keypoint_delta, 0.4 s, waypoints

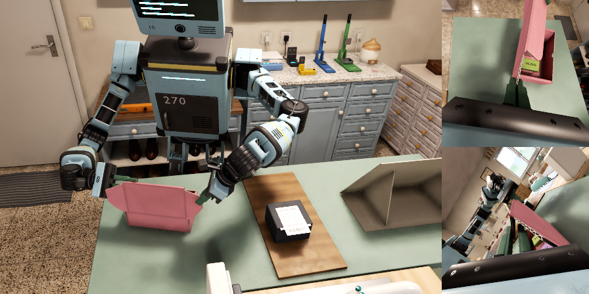R -269 703 791, 99 0 -13, -10 68 -73, 12. L -50 714 731, -59 81 8, 14 0 99, 2. Base. Camera 870, 1 57 82, 100 -2 0

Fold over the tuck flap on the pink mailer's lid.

R501501500501495505501503500 L499500500501500505500500496 B500500500
